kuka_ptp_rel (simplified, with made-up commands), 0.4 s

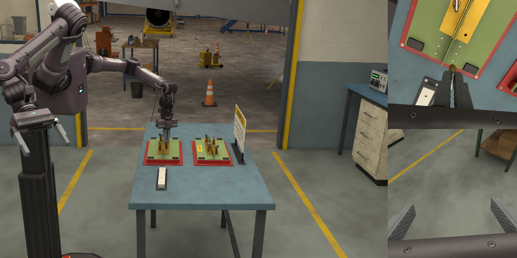R joints 148 20 79 123 70 -13 -27, 227 -672 445, 59 -54 -60, -67 -74 1, 110. L joints 78 48 -96 88 -75 -7 63, 497 260 138, 0 0 -100, 92 40 -1, 5. Torso joints 905. Base. Camera 653 -1698 853, 0 95 -31, 100 2 3

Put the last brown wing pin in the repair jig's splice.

L: PTP_REL {A1 -2.60, A2 3.74, A3 1.50, A4 -2.62, A5 1.40, A6 -0.09, A7 8.72}
L: GRIP(0.5)
